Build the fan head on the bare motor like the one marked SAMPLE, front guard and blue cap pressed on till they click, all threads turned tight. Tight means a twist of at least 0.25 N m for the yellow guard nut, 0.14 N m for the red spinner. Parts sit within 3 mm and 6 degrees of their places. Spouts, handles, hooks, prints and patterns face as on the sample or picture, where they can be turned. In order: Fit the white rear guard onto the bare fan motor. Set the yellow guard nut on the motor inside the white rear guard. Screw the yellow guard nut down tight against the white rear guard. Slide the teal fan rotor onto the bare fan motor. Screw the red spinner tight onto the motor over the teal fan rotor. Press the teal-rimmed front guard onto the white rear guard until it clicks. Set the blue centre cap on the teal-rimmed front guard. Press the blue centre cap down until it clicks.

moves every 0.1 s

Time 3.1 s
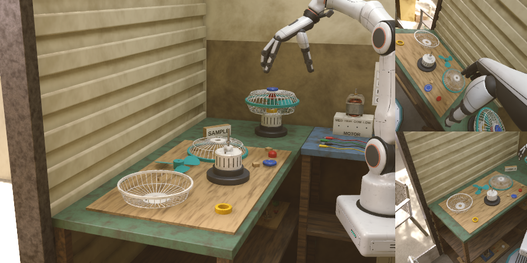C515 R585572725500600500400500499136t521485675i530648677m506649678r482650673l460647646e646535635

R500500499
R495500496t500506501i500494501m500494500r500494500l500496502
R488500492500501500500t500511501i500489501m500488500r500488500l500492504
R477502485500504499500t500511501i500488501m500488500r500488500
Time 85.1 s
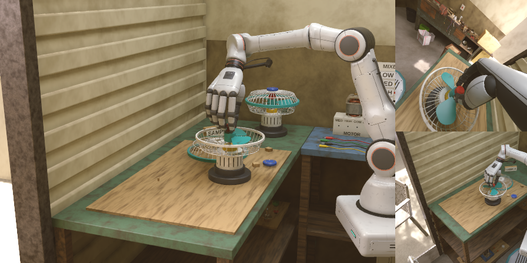C515 R529612670498600496463495407021t522547676i531590678m505589679r482584673l461586655e622541646

R502499500t500499500i500501500m500501500r500502500l500502500
Rt500498500i500502500m500502500r500503500l500503500
R501498499t500498500i500502500m500502500r500503500l500503500
R498498496t500492500i499507500m500507499r500511500l500510500
R496498492501500500500t500490500i499509500m501510499r500514500l500513500
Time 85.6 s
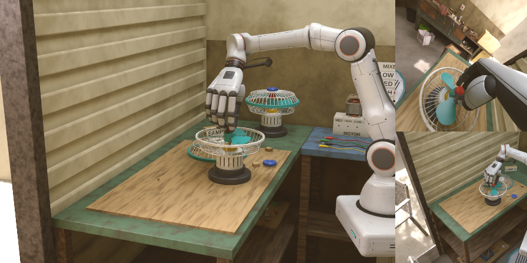C515 R529612670498600496462496407027t522544676i531593679m505592679r482587673l461590655e622541646

R495497490503500500500t500491500i499505499m501507499l500512500
R495496489505500499500t500494500m500502500
R500497490t499497500m500499500l500502500
R506498490
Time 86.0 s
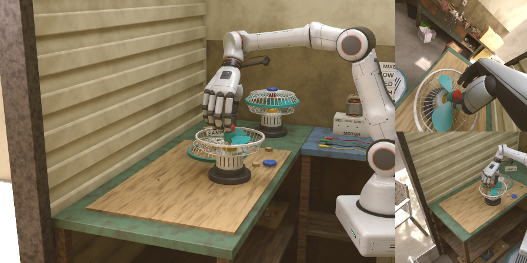C515 R527611666500600501462501407050t521528677i530599678m506600678r482600673l461603655e622541643

R508498486t500504499
R505498480t501506499
R496498478t501510499
R485499481t499513499
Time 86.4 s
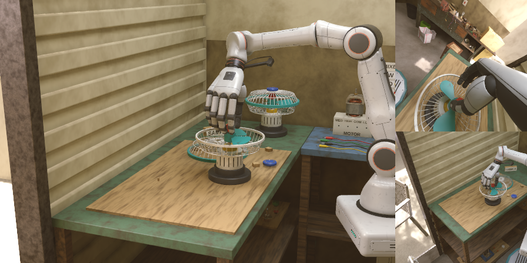C515 R528611660500600501462501408054t526524677i530599678m506600678r482600673l461603655e626539640

R475499490t495515498
R471500502t491511498
R479500518t490504499
R494500527t498498501
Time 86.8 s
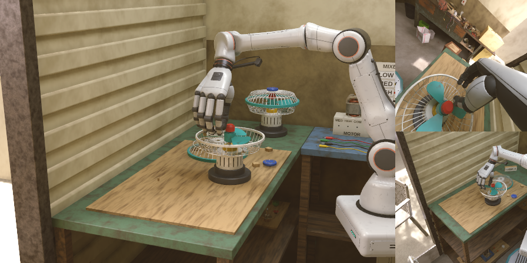C515 R518611659500600501462501407038t520540675i530599678m506600678r482600673l461603655e617542643

R511499524t501495501
R523499513t502494501
R525499501
R523500493t507497501
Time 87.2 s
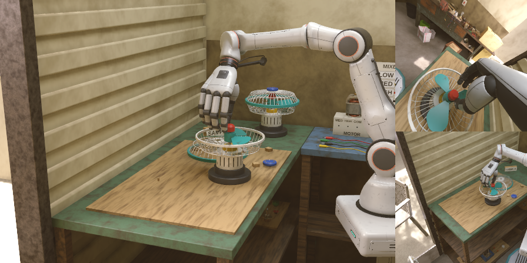C515 R524610667499600501463500407047t514531676i530599678m506600678r482600673l461603655e621541644

R516501484t510501501
R507501477t509505500
R495500477t506509499
R485500480t502512499
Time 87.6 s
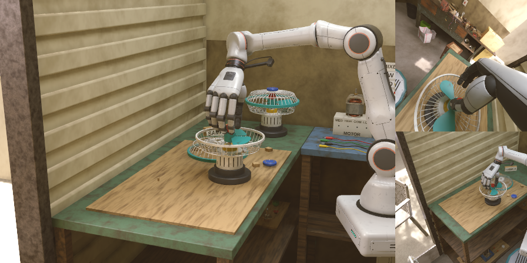C515 R528611660499600501462501407051t528527678i530599678m506600678r482600673l461603655e626539640

R476500490t497512499
R472500502t493508499
R480500517t491503499
R494500526t495498500
